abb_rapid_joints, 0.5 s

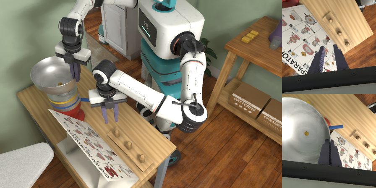R joints 112 -10 -100 55 -72 92 12, 507 71 341, 10 -8 -99, -78 62 -12, 3. L joints 86 62 -71 110 -87 104 130, 420 299 287, 0 0 -100, -99 14 0, 28. Torso joints 392. Base. Camera 512 805 1001, -27 -61 -74, -93 37 3
T_ROB_R: MoveAbsJ [111.5,-9.9,-100.4,55.4,-71.7,92.5,11.7], vmax, fine, tool0;
T_ROB_R: g_MoveTo 2.5;
T_ROB_L: MoveAbsJ [85.5,61.7,-71.5,110.3,-86.6,104.3,130.5], vmax, fine, tool0;
T_ROB_L: g_MoveTo 28.3;
Set_torso [392.0];
Set_base [0.0,0.0,0.0];

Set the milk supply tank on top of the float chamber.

T_ROB_R: MoveAbsJ [111.3,-9.6,-100.3,55.2,-71.5,92.4,11.4], vmax, fine, tool0;
T_ROB_R: g_MoveTo 29.5;
